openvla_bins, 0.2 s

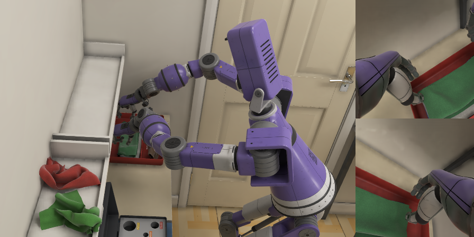R -253 -12 2033, -14 74 66, -97 -23 6, 42, tips 15 18 124, 24 76 126, 7 76 125, -10 40 66. L -251 103 1868, -13 70 70, 98 18 1, 40, tips 15 -19 124, 24 -75 126, 6 -75 126, -10 -40 66. Base. Camera 1305, 9 -80 -59

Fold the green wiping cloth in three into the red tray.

139 120 122 129 126 127 191 128 119 128 128 137 128 128 137 128 128 128 128 143 121 118 126 128 128 187 128 137 128 128 119 128 128 119 128 128 128 128 128 128 128
